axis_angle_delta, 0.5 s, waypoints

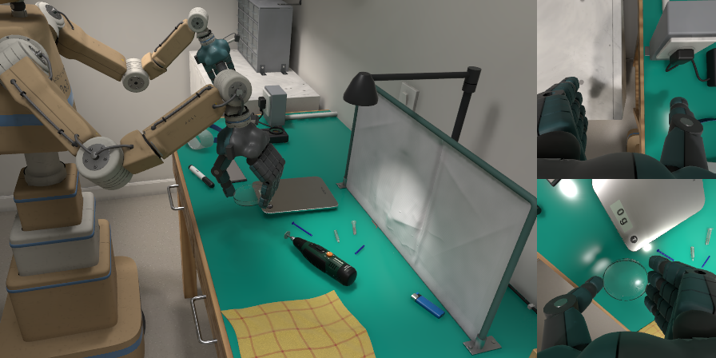R 563 -516 110, 16 -8 -98, 81 -56 18, 80, tips 0 -57 180, 43 49 184, 14 49 184, -14 49 184, -43 49 184. L 673 243 121, 42 0 -91, 0 -100 0, 156, tips 0 97 180, 43 -93 183, 14 -93 183, -14 -93 183, -43 -93 183. Camera 296 -1470 727, 27 82 -51, 96 -29 5

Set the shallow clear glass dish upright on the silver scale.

right position: 11.9 9.7 -0.9; rotation: 0.06 0.21 0.98 13.9; gripper: 6.5; thumb: 0.0 0.8 0.0; index: 0.0 -0.2 0.0; middle: 0.0 -0.4 0.0; ring: 0.0 -0.4 0.0; little: 0.0 -0.2 0.0
left position: -0.1 0.1 0.0; rotation: -0.99 0.04 -0.13 0.1
